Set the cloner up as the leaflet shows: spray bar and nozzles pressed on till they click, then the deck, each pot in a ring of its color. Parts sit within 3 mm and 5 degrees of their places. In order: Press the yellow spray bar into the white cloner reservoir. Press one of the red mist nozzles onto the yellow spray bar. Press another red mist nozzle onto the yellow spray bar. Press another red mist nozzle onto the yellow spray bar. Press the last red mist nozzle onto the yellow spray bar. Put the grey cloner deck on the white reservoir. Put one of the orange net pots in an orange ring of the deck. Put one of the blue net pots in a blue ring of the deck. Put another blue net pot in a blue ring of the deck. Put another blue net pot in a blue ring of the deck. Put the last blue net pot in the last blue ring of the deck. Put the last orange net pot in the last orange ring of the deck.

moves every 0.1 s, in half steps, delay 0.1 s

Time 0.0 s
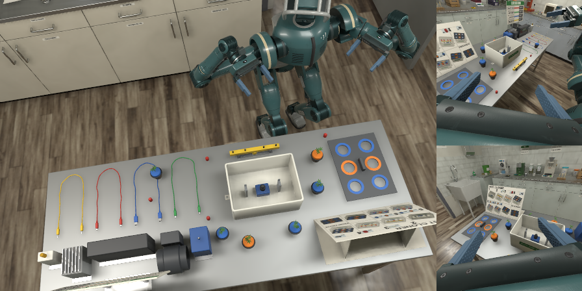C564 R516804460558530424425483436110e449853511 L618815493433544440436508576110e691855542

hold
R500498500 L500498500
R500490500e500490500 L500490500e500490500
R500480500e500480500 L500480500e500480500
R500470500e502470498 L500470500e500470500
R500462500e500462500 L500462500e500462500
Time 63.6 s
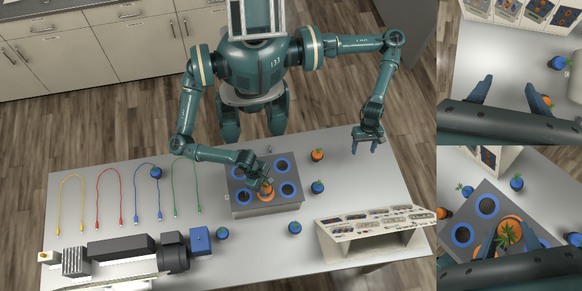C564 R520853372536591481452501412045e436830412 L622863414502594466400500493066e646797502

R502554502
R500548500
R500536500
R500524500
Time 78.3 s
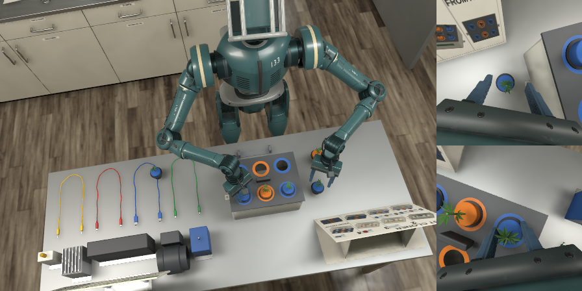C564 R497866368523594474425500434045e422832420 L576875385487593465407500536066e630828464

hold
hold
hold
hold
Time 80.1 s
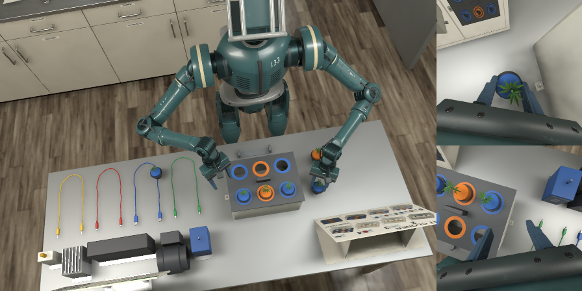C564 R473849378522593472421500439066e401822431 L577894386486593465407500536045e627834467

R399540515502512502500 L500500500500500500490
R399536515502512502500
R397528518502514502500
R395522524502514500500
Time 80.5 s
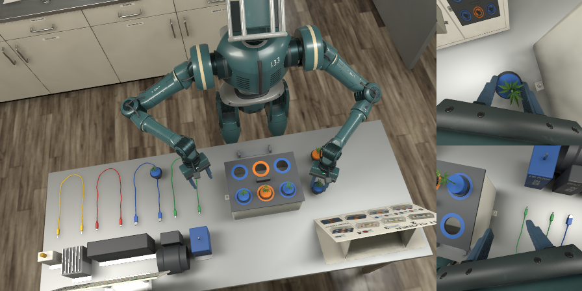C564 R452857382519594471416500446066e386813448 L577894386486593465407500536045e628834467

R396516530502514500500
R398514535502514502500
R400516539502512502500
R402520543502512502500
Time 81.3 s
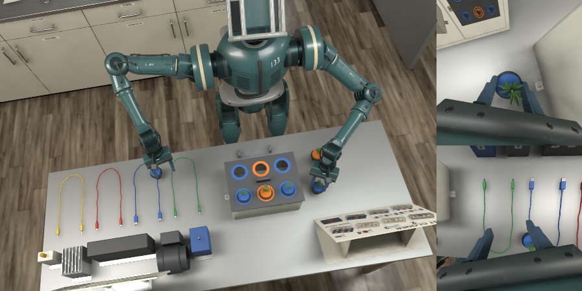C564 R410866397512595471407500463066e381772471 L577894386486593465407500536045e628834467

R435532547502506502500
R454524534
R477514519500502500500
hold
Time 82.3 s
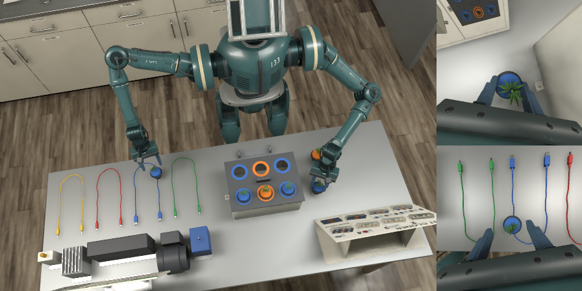C564 R395873407510595470406500467066e382767475 L577894386486593465407500536045e628834467

hold
hold
R500500500
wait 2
L498472500500502500500
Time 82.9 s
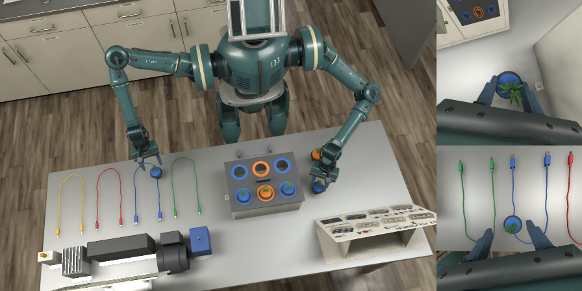C564 R395873407510595471406500467066e382767475 L577894386486593465407500536045e628834467

L496442504500506500500
L489416509500512500500
L481408515500518500500
L471402518500522500500
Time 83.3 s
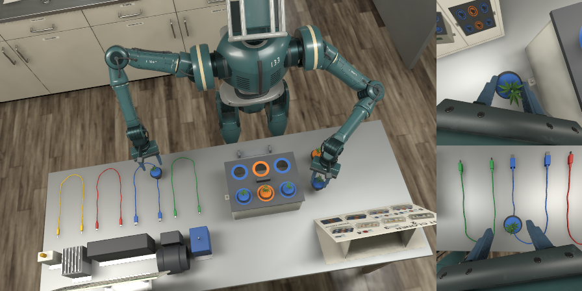C564 R395873407510595471406500467066e382767475 L576881388484593466409500542045e630831467

L465404524500526500500
L459406526500528500500
L454412528500528500500
L438426531502524500500
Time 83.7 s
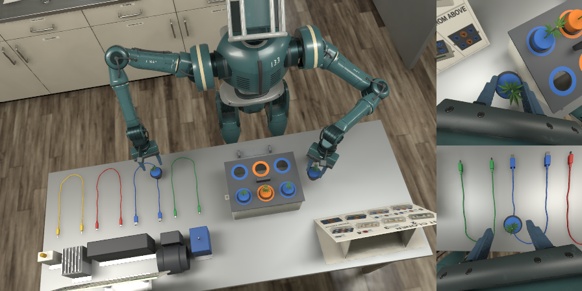C564 R395873407510595471406500467066e382767475 L568861393478593469418500558045e632824464

L424442532502522500500
L410468531500520500500
L404490531500516500500
L408502529500514502500
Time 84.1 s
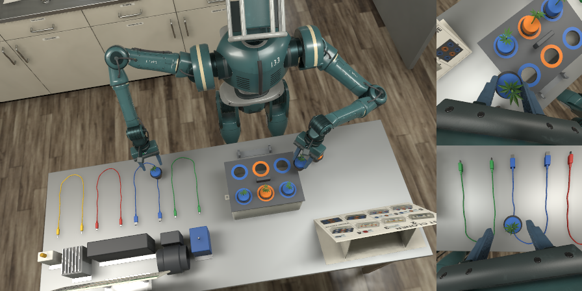C564 R395873407510595471406500467066e382767475 L552851399474593473428500570045e627822455

L423510524500512502500
L449518515500508500500
L476520507500506500500
L492514502
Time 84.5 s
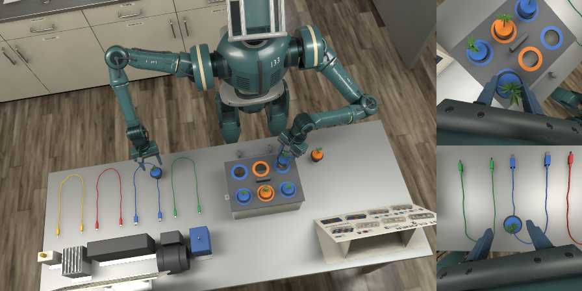C564 R395873407510595471406500467066e382767475 L538853403472593475434500575045e618826447

hold
hold
hold
L502522500
L504544498
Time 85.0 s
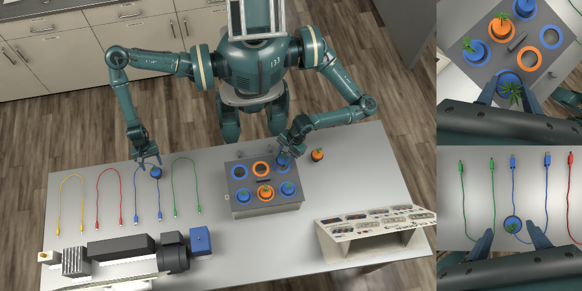C564 R395873407510595471406500467066e382767475 L537854403471593475434500575045e618827447

L504554500
L502550500
L500538500
L500524500
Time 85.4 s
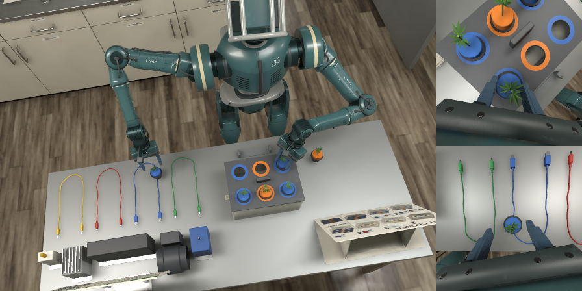C564 R395873407510595471406500467066e382767475 L538864403471593475434500575045e618831450

L500512500
hold
hold
L500500500500500500517
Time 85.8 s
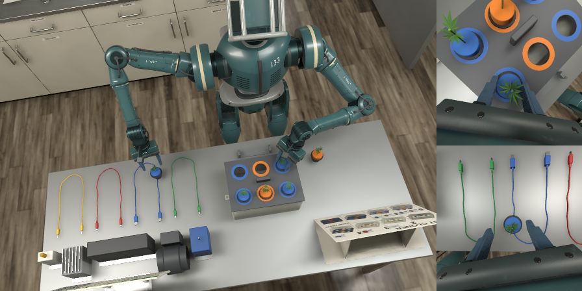C564 R395873407510595471406500467066e382767475 L538867403471593475434500576045e618832451

hold
hold
L500498500
hold
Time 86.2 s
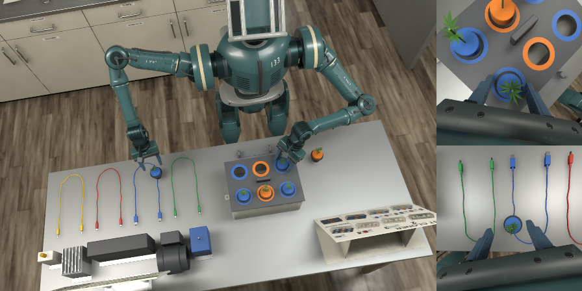C564 R395873407510595471406500467066e382767475 L538867403471593475435500576062e618832452

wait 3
R496528500 L500472500
R494556500502500500500 L500444500
R496576502 L500434500
R498574500 L504444502502498500500
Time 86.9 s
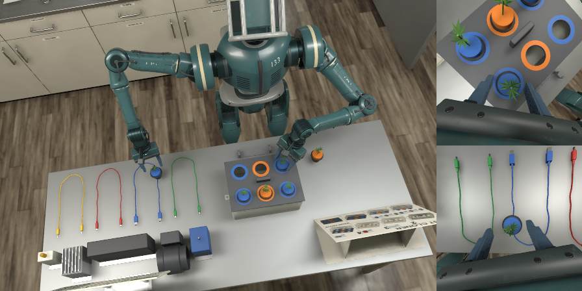C564 R395879407510595471406500467066e381771472 L538862403471592475434500575062e619830450

R500560502 L521460517502496500500
R500542500500500502460 L540476534500494498500
R500522500498500502460 L565488550500492498500
R500508500500500500460 L579498554502490498504
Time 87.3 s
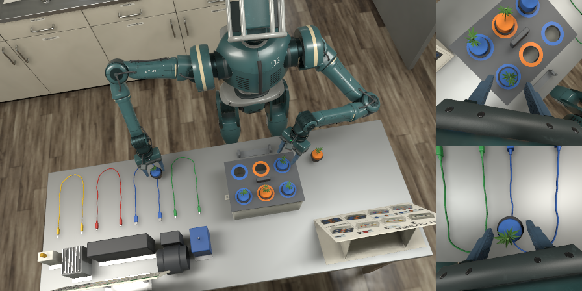C564 R395892407510595472406500467065e379780468 L542853407472593475432500574062e622826451

R500500502500500500460 L588520549502486498500
R500498500500500500460 L586542539502482498500
R500500500500500500490 L583558528502480498500
R498500500500500500490 L581568524504480498500
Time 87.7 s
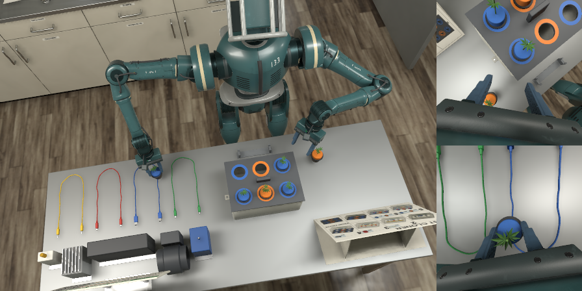C564 R395893407510595471406500467045e379781467 L559856417476593473425500567066e635822469

R500500500500500500490 L579568528504480498500
L574564530502480498500
L561552527500484498500
L543540520500490500500
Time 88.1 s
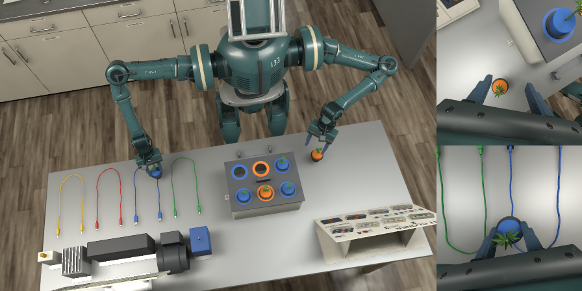C564 R395893407510595471406500467045e379781467 L576870423481594472416500555066e642815488

L523520511500496500500
hold
L500500500
hold
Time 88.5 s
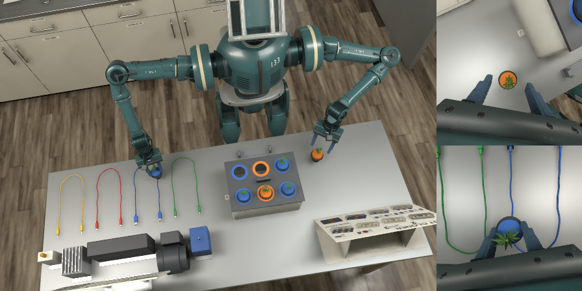C564 R395893407510595471406500467045e379781467 L582875426482594471414500551066e644811494

R500498500
R502486498500498500500
R510472495500496500500
R533466482500494500500
R558466467500492500500
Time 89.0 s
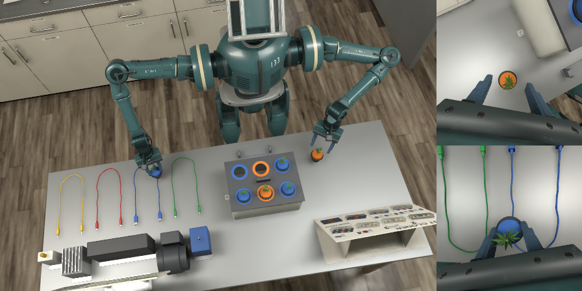C564 R395890407510595471406500466045e380779468 L581875425482594471414500551066e644811494

R578464456500490500500
R591462451498488500500
R595462451498488498500
R597462453498488498500
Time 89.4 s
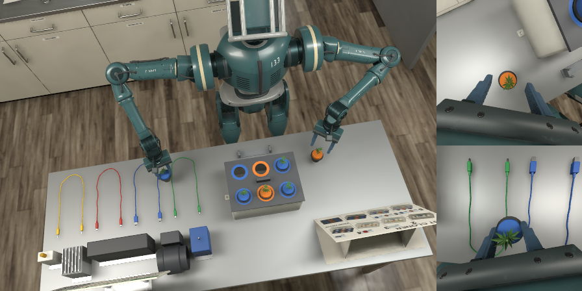C564 R410882399512595472409500459045e379782467 L581875425482594471414500551066e644811494

R596462457500486500500
R600462461500482500500
R602460465498476498500
R600458471498474498500
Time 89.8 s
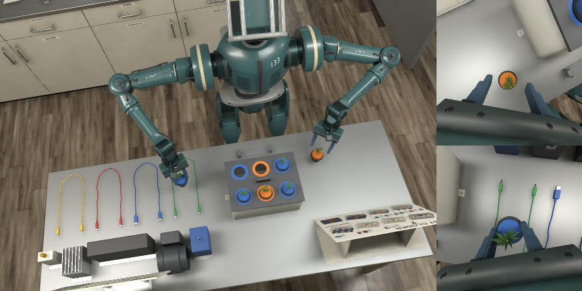C564 R431874390516595473413500450045e380796461 L581875425482594471414500551066e644811494

R597450475500474500500e529568441
R595442477500474500500
R591436479500476500500
R593436485500478500500
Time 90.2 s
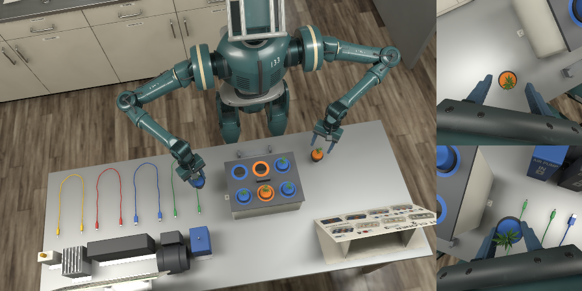C564 R452864385521595476425500434045e385811449 L581875425483594471414500551066e644811494

R594442495500480500500
R600452509500482500500
R601468527502486500500
R600482543502488500500
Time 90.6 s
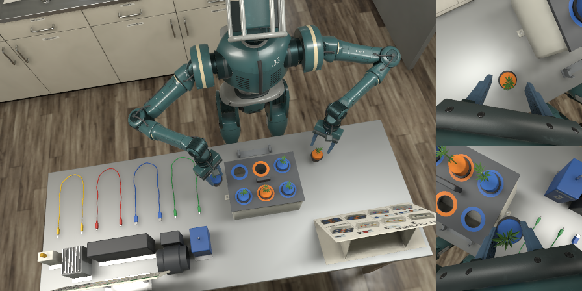C564 R472852384524595480435500424045e397819434 L581875425483594471414500551066e644811494

R589498551500488500500
R573508550500490500500
R548516537500492500500
R525520519500494500500
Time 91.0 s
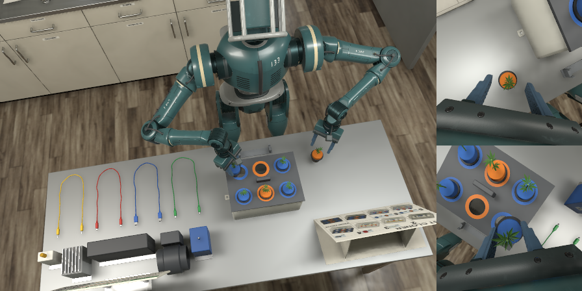C564 R490850393524595482442500419045e409825424 L581875425482594471414500551066e644811494

R508516508
hold
hold
hold
